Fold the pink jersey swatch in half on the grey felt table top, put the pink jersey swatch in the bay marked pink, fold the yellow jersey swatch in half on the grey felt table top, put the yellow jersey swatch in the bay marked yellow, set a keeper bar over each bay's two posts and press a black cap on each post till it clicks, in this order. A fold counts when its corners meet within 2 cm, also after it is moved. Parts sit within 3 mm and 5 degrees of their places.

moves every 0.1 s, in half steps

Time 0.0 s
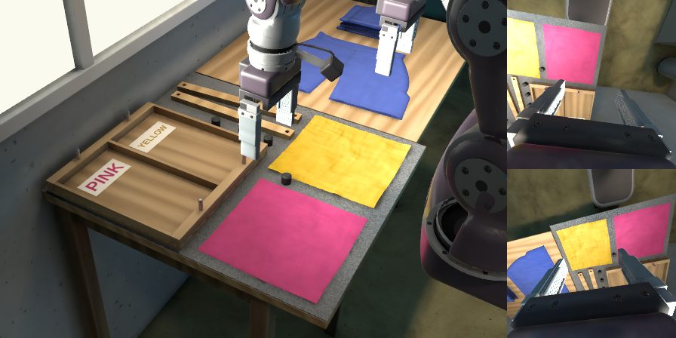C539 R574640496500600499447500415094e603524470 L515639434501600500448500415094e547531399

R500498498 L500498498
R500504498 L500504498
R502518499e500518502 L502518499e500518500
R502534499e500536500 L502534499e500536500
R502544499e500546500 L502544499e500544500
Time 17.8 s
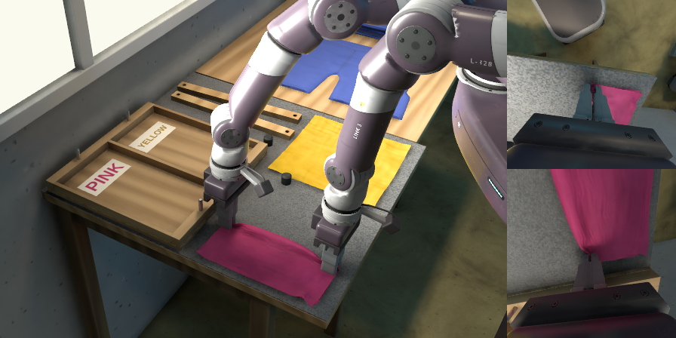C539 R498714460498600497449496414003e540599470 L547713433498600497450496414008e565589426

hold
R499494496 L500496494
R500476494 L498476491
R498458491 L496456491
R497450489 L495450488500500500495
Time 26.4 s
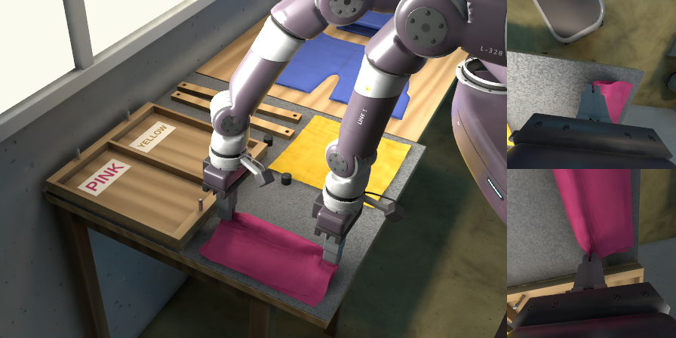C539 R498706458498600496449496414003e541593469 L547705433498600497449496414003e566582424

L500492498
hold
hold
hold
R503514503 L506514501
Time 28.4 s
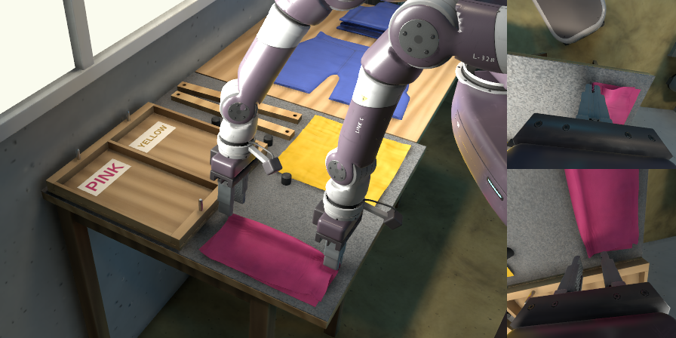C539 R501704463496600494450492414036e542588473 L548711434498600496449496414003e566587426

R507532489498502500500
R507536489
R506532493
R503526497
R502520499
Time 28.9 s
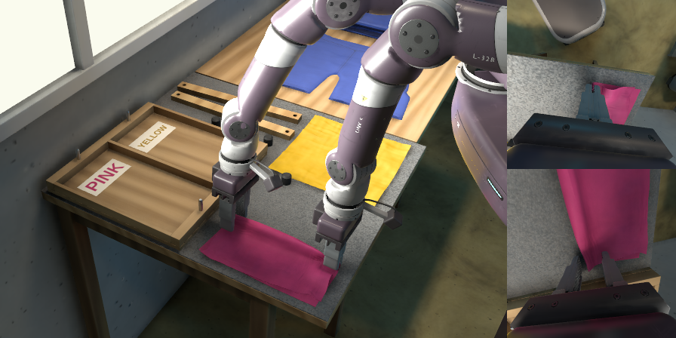C539 R502713461496600493449492414039e541595472 L548711434498600496449496414003e566587426

R502510499
hold
R502500499500500500500
hold
R502500499500500500489
R501500496
R499500496500500500478
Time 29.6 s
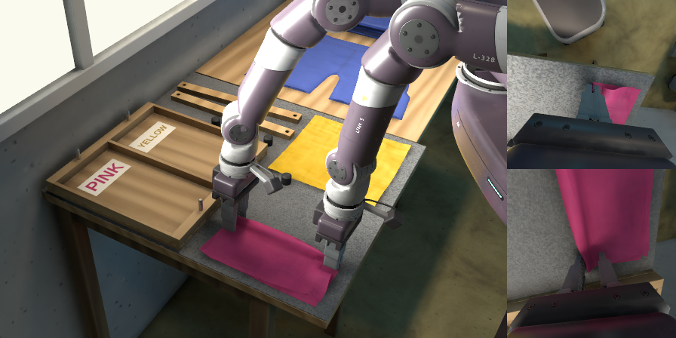C539 R502714461496600493449492414028e541597472 L548711434498600496449496414003e566587426

R498498493
R498498493500500500492
R498498493
R499498496500500500495
R499498496
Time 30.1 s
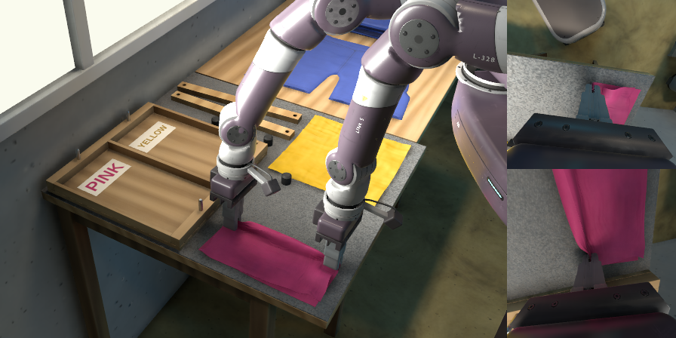C539 R501714460497600493449492414003e540597471 L548711434498600496449496414003e566587426

R499496496
hold
hold
hold
R502480499 L500488498
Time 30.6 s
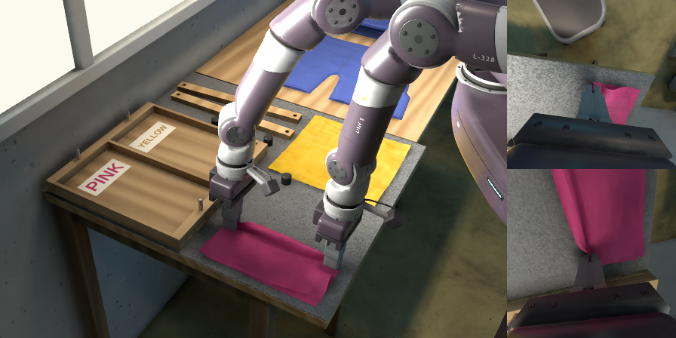C539 R501714459497600493449492414003e540597471 L548711434498600496449496414003e566587426

R501462496 L499478496
R501456496 L498470493
R501464496 L498470493
R501480496 L500480494
R500492498
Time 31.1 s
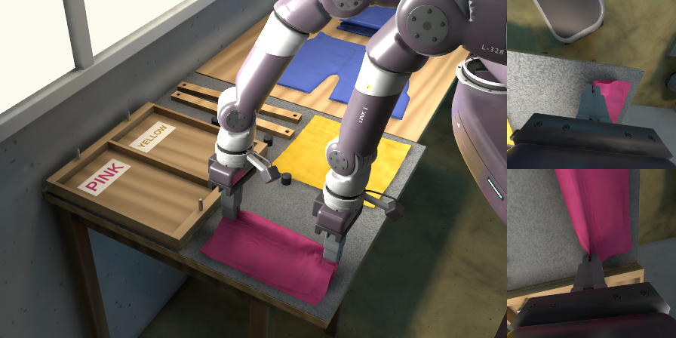C539 R500705459497600493449492414003e542590470 L547705433498600496449496414003e567581424

hold
hold
hold
R497478489502500500500 L497480489502500500500
R488456476504500499500 L488456476
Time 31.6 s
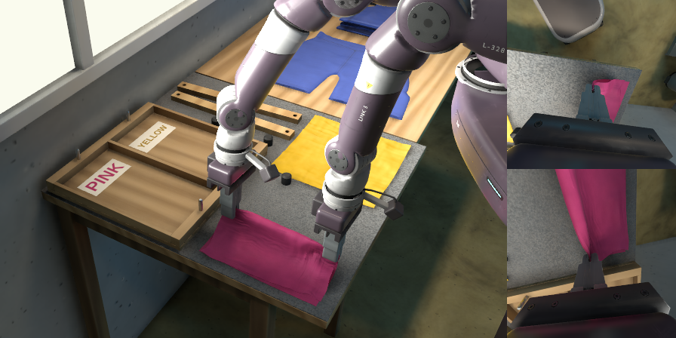C539 R499703457497600494449493414003e542589470 L546702432498600497449497414003e567580423

R480434464507500498500 L480434464502500499500
R477420461509500496500 L477422459503500497500
R473410475507500496500 L473412475503500497500
R469408498505500497500 L470408496502500499500
R470414529 L466414528
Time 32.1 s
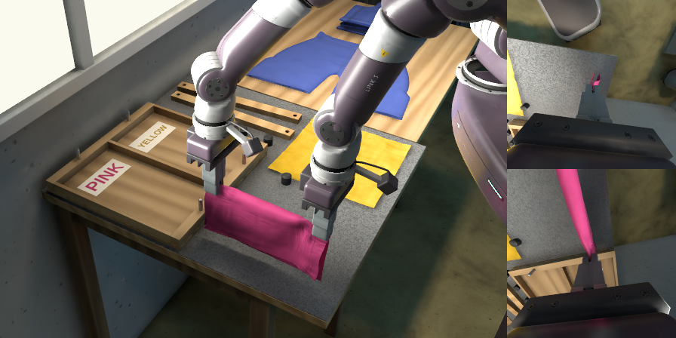C539 R492681452499600499449499414003e545580466 L539681427499600500449500414003e570564413

R469426556502500500500 L465426555500500500500
R462448575504500509500 L460446576505500503500
R457470586504498517500 L455468588513500507500
R454484591505498522500 L450484592518500511500
R453492593506498524500 L451494593520502511500
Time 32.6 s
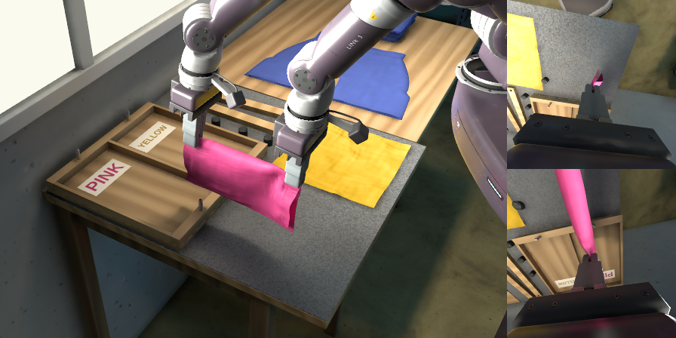C539 R480671473487599501451495413003e546575476 L526671448494599508449504414003e572562418

R457498588506498524500 L452498589518502511500
R461498579505498522500 L458500582516500510500
R470498560504500517500 L467498564514500510500
R481498541503500513500 L479498542511500507500
R493498519 L491498520
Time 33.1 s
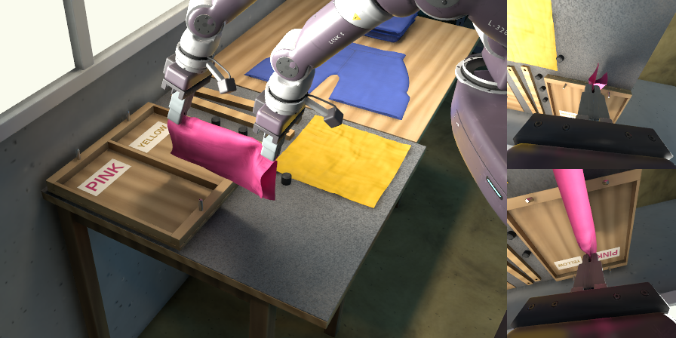C539 R472671490472596504452489413003e546576486 L517671465487597519448510415003e569569425

R499496504
hold
hold
hold
hold
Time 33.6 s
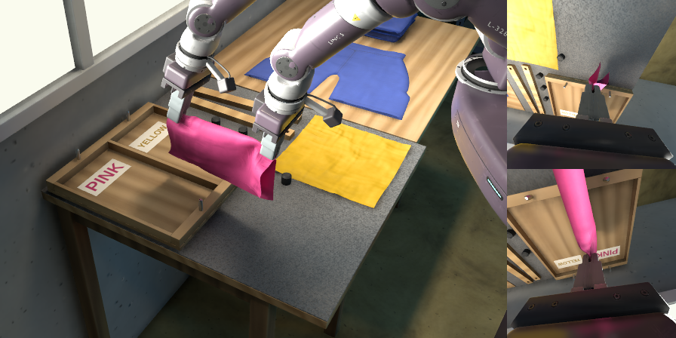C539 R471671490472596504453490413003e546576486 L517671465487597519448510415003e569570425

B501500500
B509503500
B521508500
B535512500
B545515501
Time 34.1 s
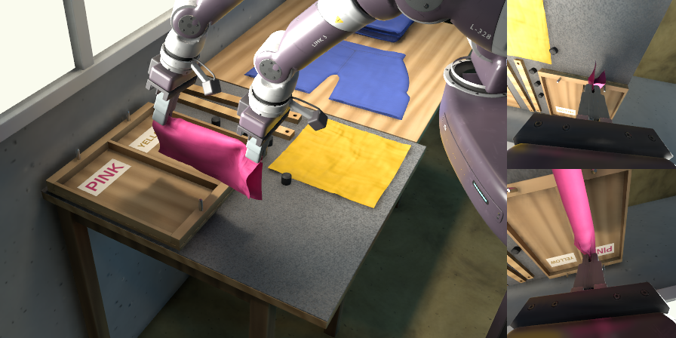C539 R462671486471596504453489413003e538576483 L508671461487597519448510415003e561570421

B551517501
B552518500
B549517500
B540514501
R508494500 B528510501
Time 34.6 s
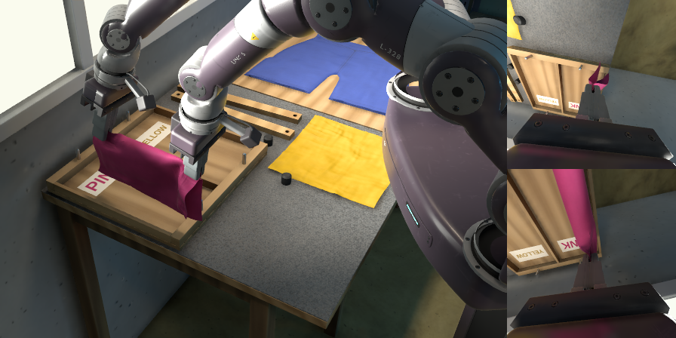C539 R437672475472596504453490412003e513575472 L482671449488597520449511415003e536569411

B514505500
hold
hold
hold
hold
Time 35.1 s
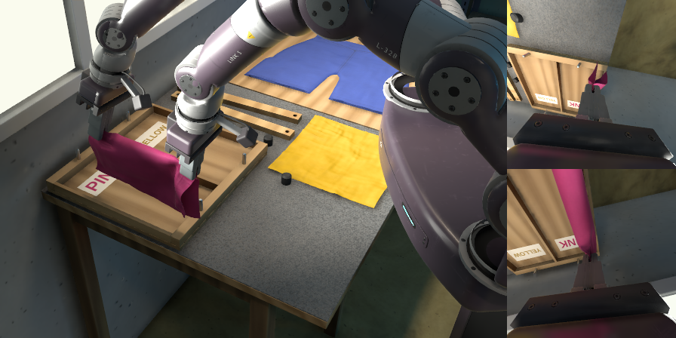C539 R436671475471596504453489413003e510575470 L482671449487597519449510415003e533569409

hold
hold
hold
hold
hold
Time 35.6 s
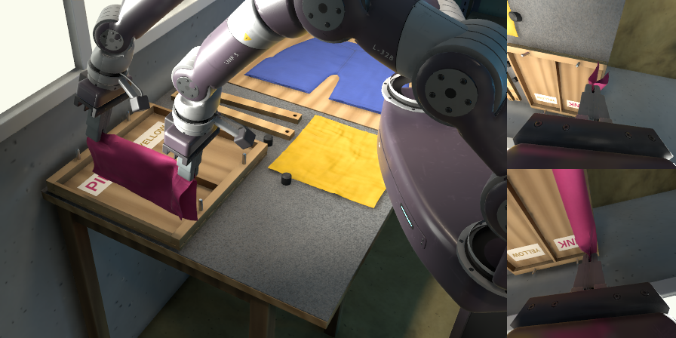C539 R435671474472596504453489413003e509576470 L481671449487597519449510415003e533570409

hold
hold
hold
hold
hold
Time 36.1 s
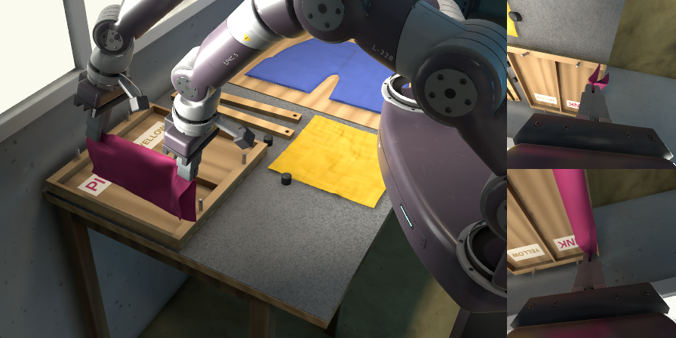C539 R435671474472596504453490413003e509576470 L481671449487597519449510415003e533570409

hold
hold
hold
hold
hold
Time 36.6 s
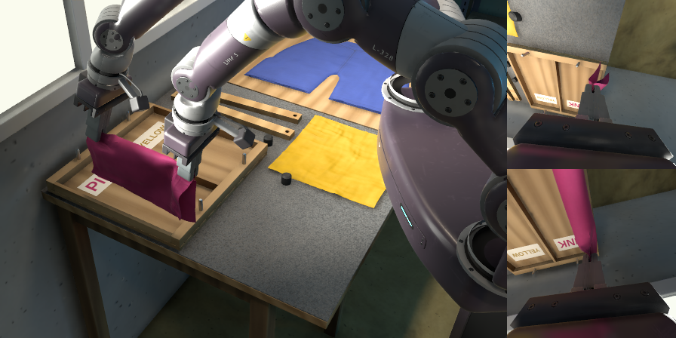C539 R435671474472596504453490413003e509576470 L481671449487597519449510415003e533570409

hold
hold
R477500509501498504500 L478500507503500503500
R450502518501496511500 L450504518507500506500
R427510527502496515500 L428510525511498507500
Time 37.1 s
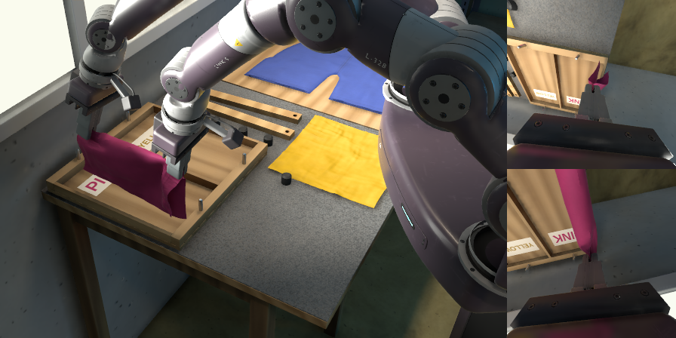C539 R428672477468595504455488412003e508580471 L474672452485596522449511415003e531573409

R422518530504496517500 L425518528514498510500
R448536524503496513500 L450538524
R483552518502498509500 L485554519
R511556528 L513556528
R525550539 L527550538
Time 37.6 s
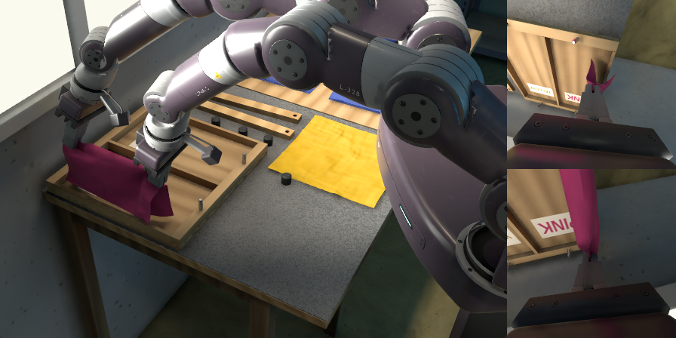C539 R420684484461592504457486411003e503594475 L466684459482595527449514415003e525587413

R528542542 L528544542
R527542540 L525542539
R524540537 L523540539
R524540535 L524538537
R524538535 L525538537
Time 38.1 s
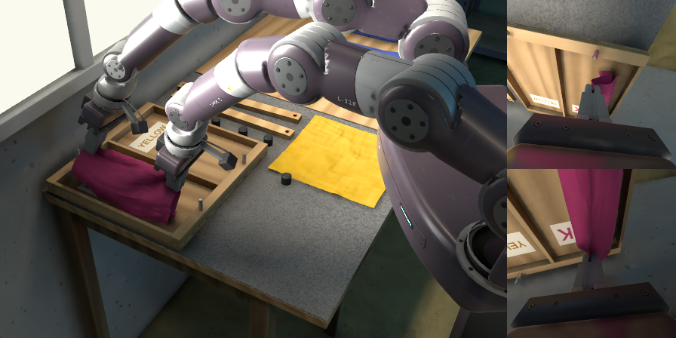C539 R426696495461592504457486411003e504599482 L472695470481595526449514415003e527598420

R525538537 L525538537
R525538537 L524538537502500500500
R522538535 L522538535
R518534527 L518536525
R512530518500500500523 L514530516502500500523
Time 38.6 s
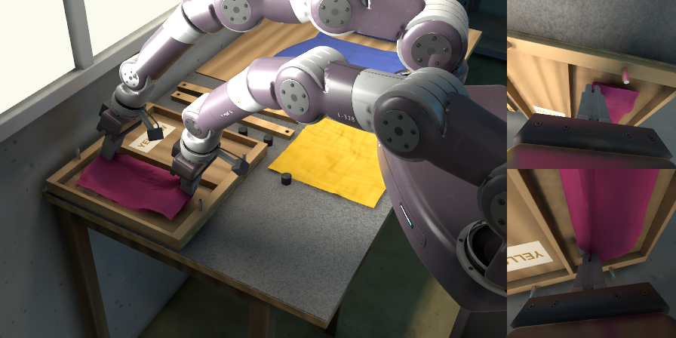C539 R432706504461592504457486411003e505606488 L478706479481595527449514415007e530609426

R506516508 L507518506
hold
R503496497502500500500
hold
R502496499
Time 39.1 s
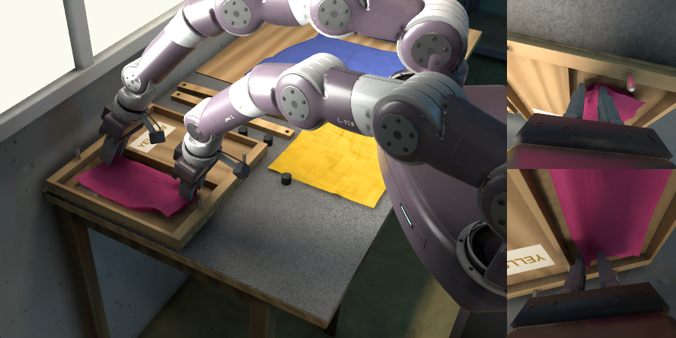C539 R432708505461592505457486411026e505608489 L478708480481594527449514415026e531612426

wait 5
L503496497
hold
hold
hold
R502502499 L502502499
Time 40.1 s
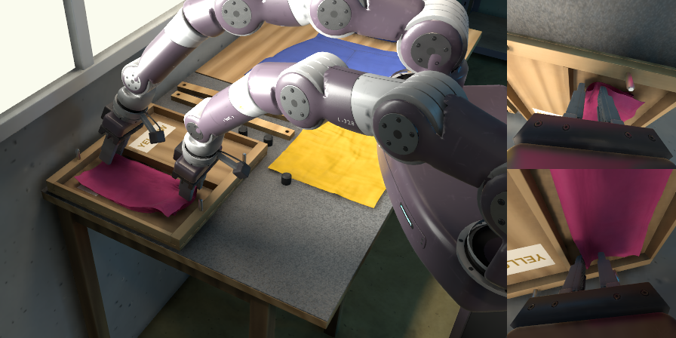C539 R432708505461592505457486411026e505608489 L478708479481594527449514415026e530612426

R502506499 L502504499
L502504499
R502500499500500500490 L503500497500500500490
R501498494 L501498494
R500496492500500500484 L498498491500500500490
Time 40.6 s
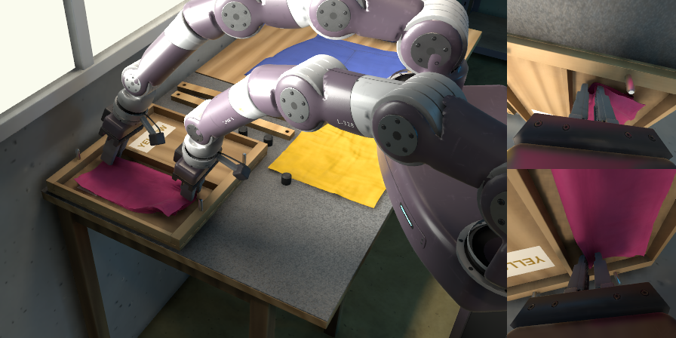C539 R432709505461592505457486411016e505609489 L478709479481594527449514415016e530613426

R498496491 L497500489500500500493
R498498491500500500495 L497500487500500500494
R498496491 L497498489
R500496492 L498496491
hold
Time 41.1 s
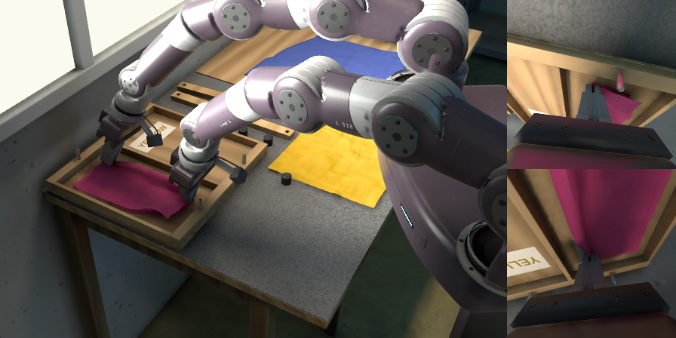C539 R431709503461592505457486411003e505609487 L476709477482595527449514415003e529612425

R501496496
hold
hold
hold
R498476491 L496474493
R492452482 L491448485
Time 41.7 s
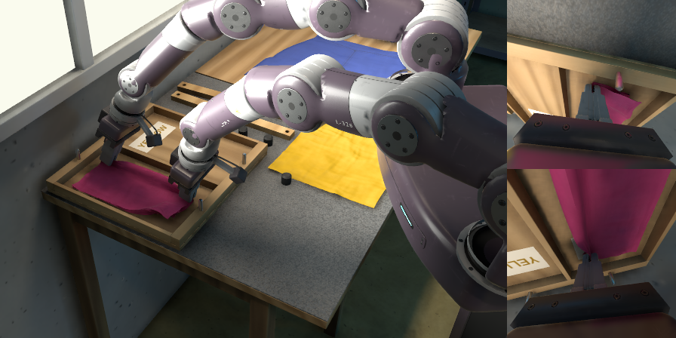C539 R430707502461592505457486411003e505608487 L476707476482595527449514415003e529611424

R484432465 L483428471
R477424453 L477424453
R471416443 L471418443
R472414441 L468414440500500500500
R475416446 L473416446
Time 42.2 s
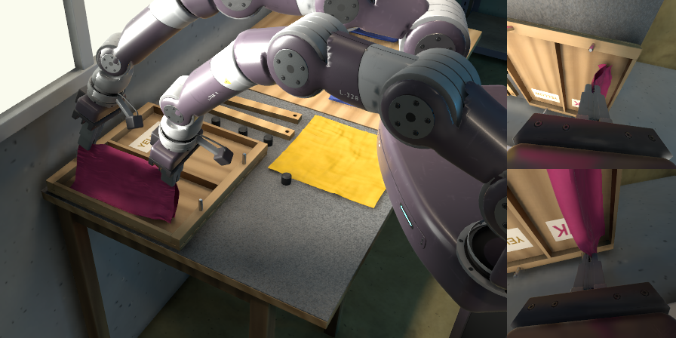C539 R424688490461592505457486411003e504595479 L469687465481594528449515415003e526592417

R478422455 L477422453
R484436467 L484436465
R489454477 L488454474
R495474486 L495476486
L500490494
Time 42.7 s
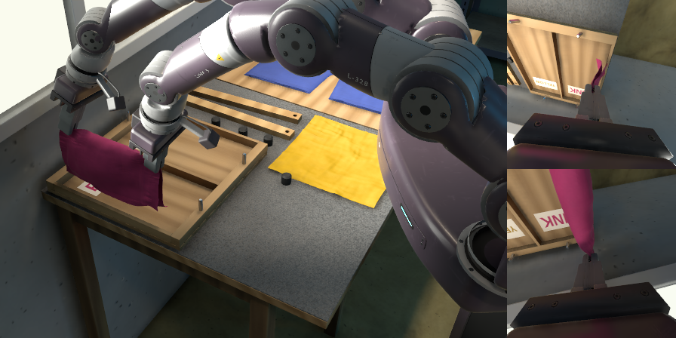C539 R420674482461592505457486411003e505589474 L465673457481594527449514415003e526581411

hold
R502498499
hold
hold
hold
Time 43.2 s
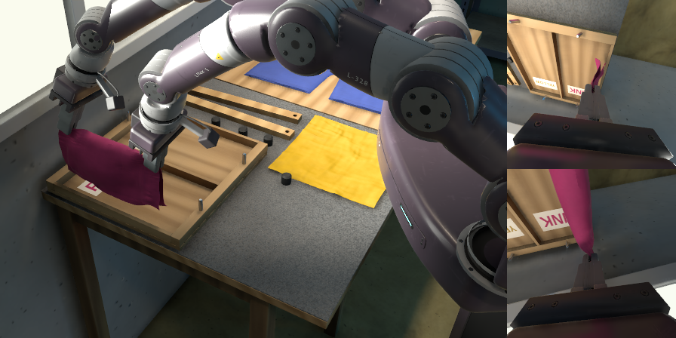C539 R419673482461592505457486411003e505589474 L465673457481594527449514415003e526581411

hold
hold
hold
hold
hold
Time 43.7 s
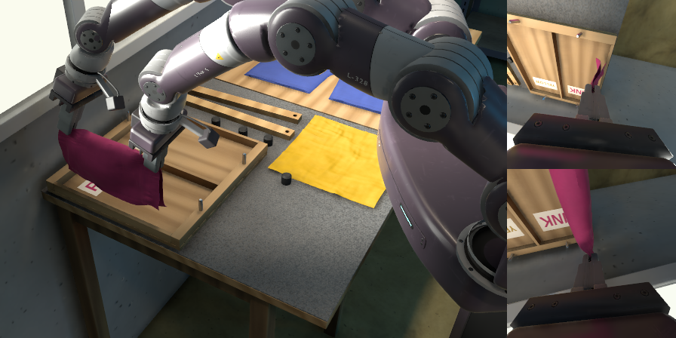C539 R419674482461592505457486411003e505589474 L465673457481594527449514415003e526581411

hold
R490502475 L488504474
R476512450500500502500 L476512450
R471532443 L473532444
R477550451 L477552451
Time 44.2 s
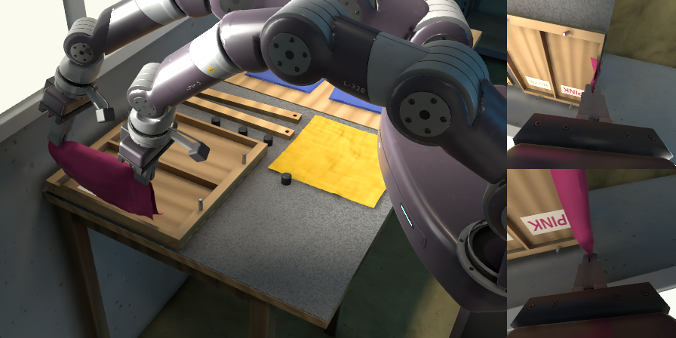C539 R415677474461592505457486411003e502596470 L461676449482594527449515415003e523584407

R489566477 L489566477
R503570503 L505570503
R518558527500498502500 L520558528
R528540544 L528540542
R534526552 L534526552
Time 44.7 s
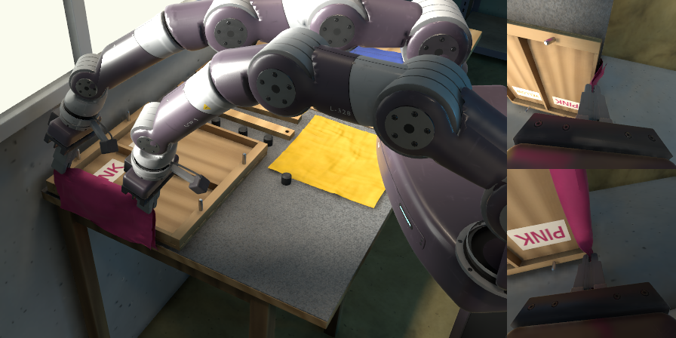C539 R416693476460592504458486410003e501607472 L462692452482595527449514415003e521595410

R536518555 L536522555
R536518553 L532520554
R534520552 L530520551
R532522552 L530518551
R530520551 L532520552
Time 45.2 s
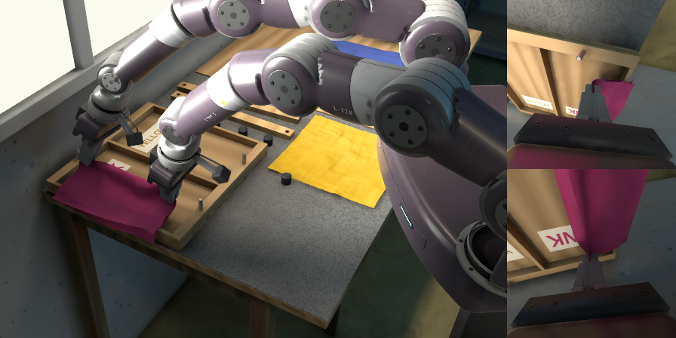C539 R424699491460592504458486410003e503604480 L470699466482595527449514415003e526601418

R530520545 L529522547
R527520540 L525522539
R524524535 L522522535
R521524532 L521524530
R518522527 L518522525
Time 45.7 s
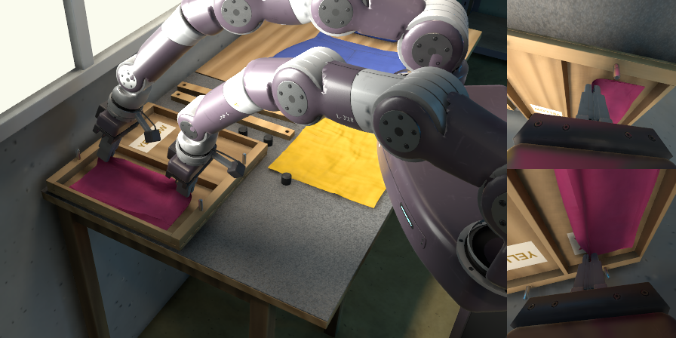C539 R430706502460592504458486410003e505607487 L476705477482595527449514415003e529610425

R515516520 L515516522
R510506511 L510508511
R505500503
L502496499
hold
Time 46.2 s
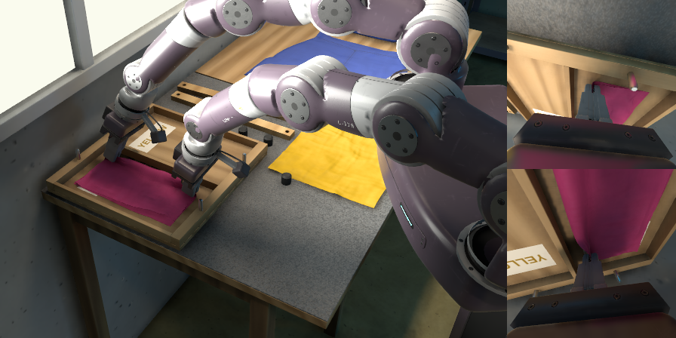C539 R432708505460592504458486410003e506608489 L478708480481594527449514415003e531613426

hold
hold
R501496496500500500523 L501498496500500500523
R500496494 L501498494
L501498494
R501496496 L501496496
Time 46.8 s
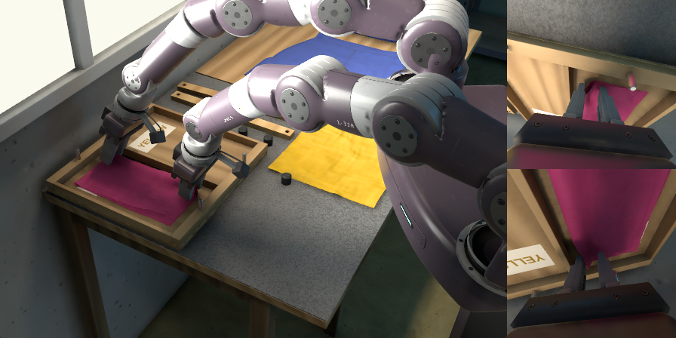C539 R432708505460592504458486410026e506608489 L477708480482594527449514415026e530613426

L501496496
hold
hold
hold
R503474497 L503474497
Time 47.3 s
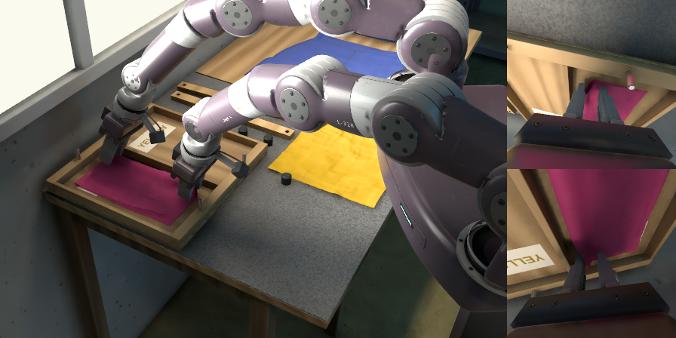C539 R432708505460592504458486410026e505608489 L477707480482595527449514415026e530613426

R505448495502502500500 L503448497
R514428487 L505430495
R521428474500500498500 L508430484
R527450443498502491500 L518450447495500497500
R529478410498504483503 L529476410492502492500
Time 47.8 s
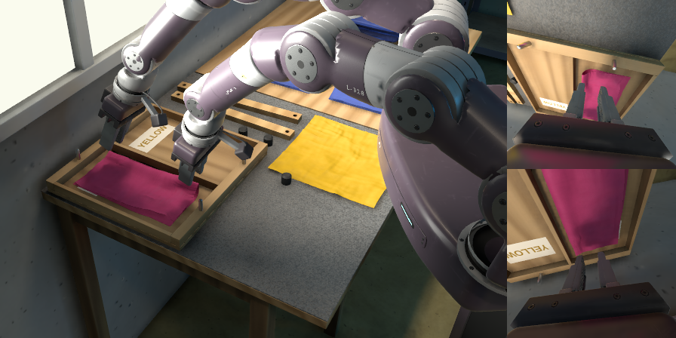C539 R436693496463593505456487411026e507592485 L480693472483595525449513415026e531596424

R531494394499504479500 L534494391490502489500
R529500394499502481500 L533500387488502489503
R529500394499502481500 L538502386488502491500
R529502394499504481500 L539502388488502491500
R527500393499504481500 L537502388488500491500
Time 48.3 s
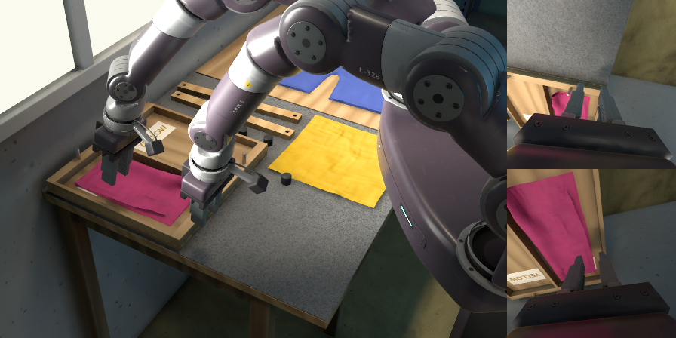C539 R444694469480598506451495413029e506588468 L489693443491598517448510415029e530582412

R529500394499504481500 L535502387488500491500
R529500394499502481500 L536502385488502491500
R527500395498502483503 L538502386488502489500
R528502400498504483500 L536502392488500489500
R526500407498504485500 L532502401490500491500
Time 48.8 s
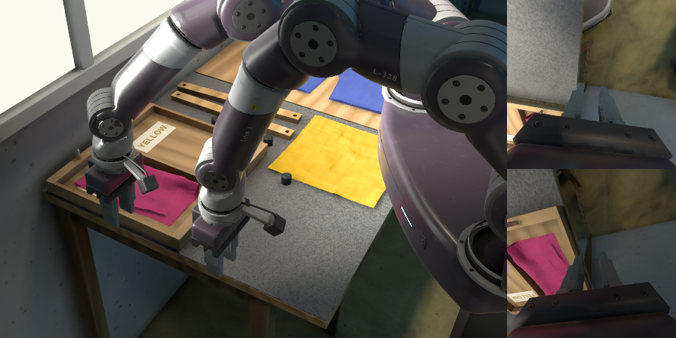C539 R451694442497600506448503414032e506592452 L498693415500600508448507415029e528575399

R521500427497502487500 L526500422491502494500
R513498450498500491500 L518500447493502496500
R508498477499500496500 L509500473
L504500491
R502498500498500500500
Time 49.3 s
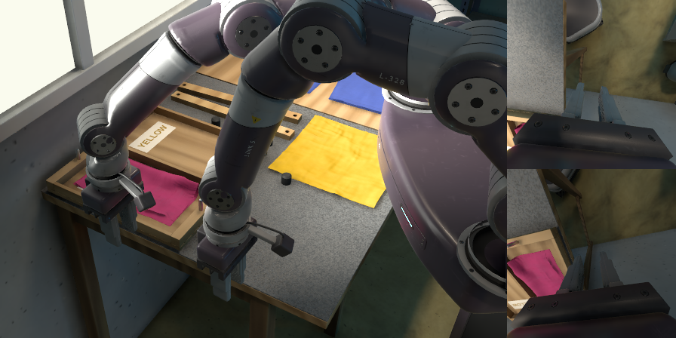C539 R453694433502600505448506415032e506595446 L501693405502600505448505415029e528573393

hold
hold
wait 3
L501500502
R502498500
hold
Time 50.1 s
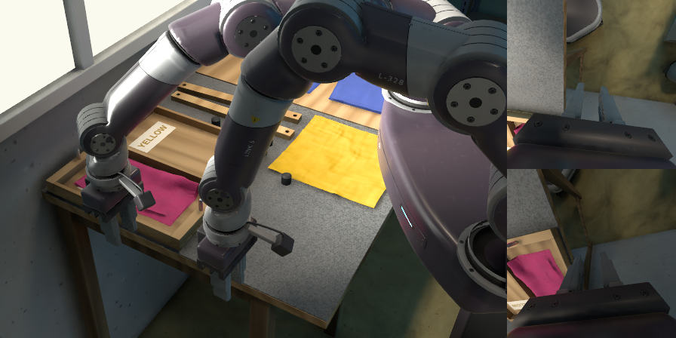C539 R453694433503600505448505415032e506595446 L501694405502600504448505415029e528573394

hold
R502498500 B498499500
B493494500
B486487501
B479481501
B472475501
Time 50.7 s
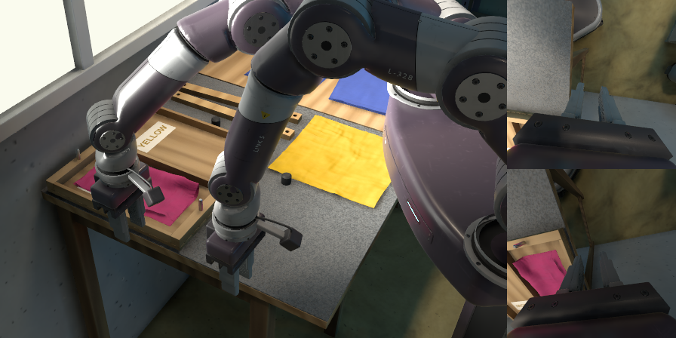C539 R458695437503600505448506415032e511595451 L505694410502600505448505415029e533573399

B465469501
B460464502
B456460502
B452457502
B449455502
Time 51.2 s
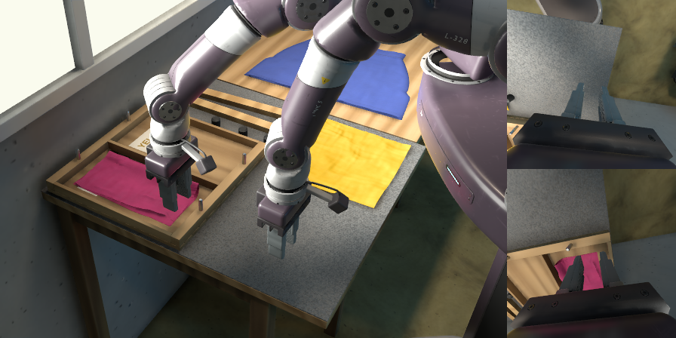C539 R478694458503600505449506414032e530595472 L526694431502600505448505415029e553573419

B448454502
B448454502
B449454502
B451455502
B453458502
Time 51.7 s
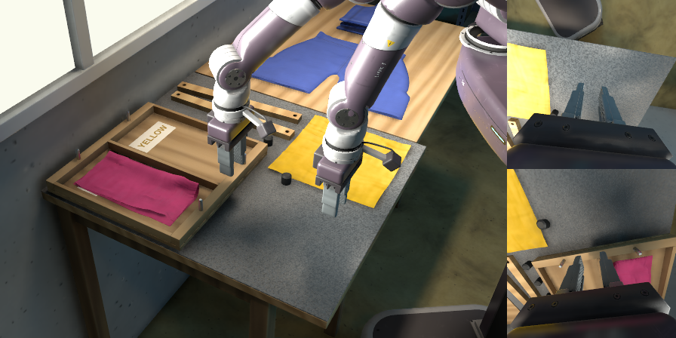C539 R503694484502600505449505414032e555595498 L551694457502600504449505414029e578573446

B457462502
B462466502
B468471501
B474477501
B481483501
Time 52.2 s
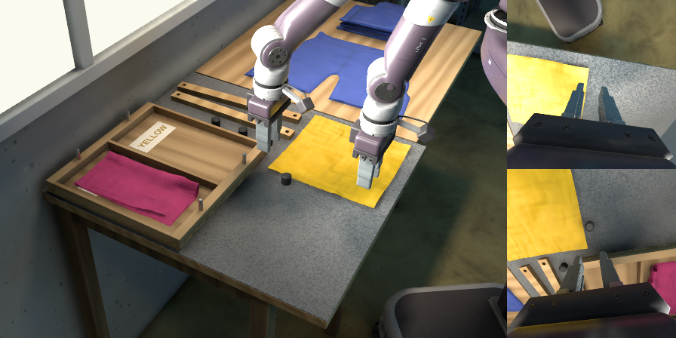C539 R520694502502600504450505414032e572596516 L569694476502600504450505414029e595573464

B488490501
hold
hold
hold
hold
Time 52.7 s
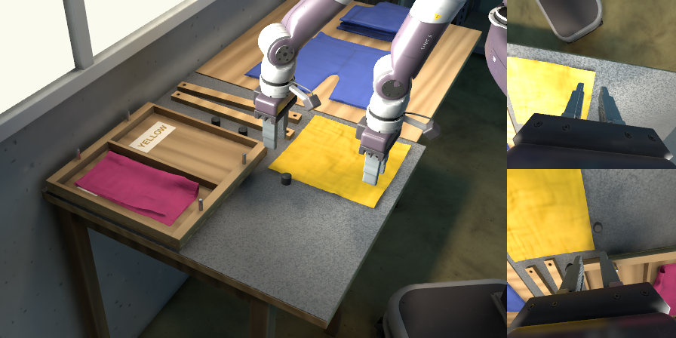C539 R523695504503600505450505413032e575595519 L571694478502600505450505414029e598573467

hold
hold
hold
hold
R502502500 L502502499
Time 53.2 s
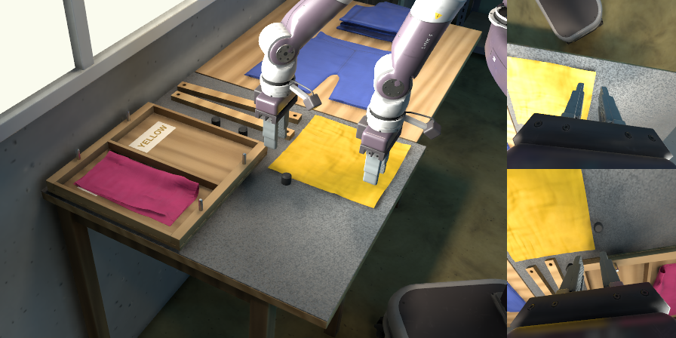C539 R523694505502600505450505414032e575595519 L571694478502600504450505414029e598573467

R501520502 L504520501
R503542505 L506542501
R502560509 L505558503
R499566510500502500500 L508566502
R502556507 L508556502
